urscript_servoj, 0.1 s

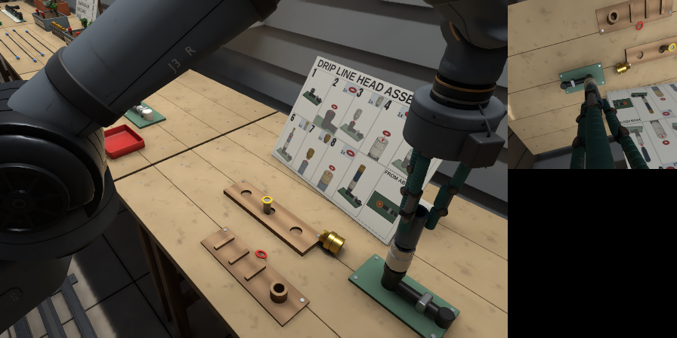R joints 62 -25 48 73 -19 70 111, 498 -410 183, 0 1 -100, -22 98 1, 34. Torso joints 824. Base. Camera 45 -420 557, 67 46 -59, 55 -83 -2
servoj([1.0768, -0.4308, 0.8377, 1.2696, -0.3309, 1.2203, 1.9336])
rq_move(187)
set_torso([0.824])
set_base([0.000, 0.000, 0.0000])

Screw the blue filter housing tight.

servoj([1.0737, -0.4263, 0.8336, 1.2774, -0.3269, 1.2125, 2.4138])
rq_move(195)
set_base([0.000, 0.000, -0.0001])
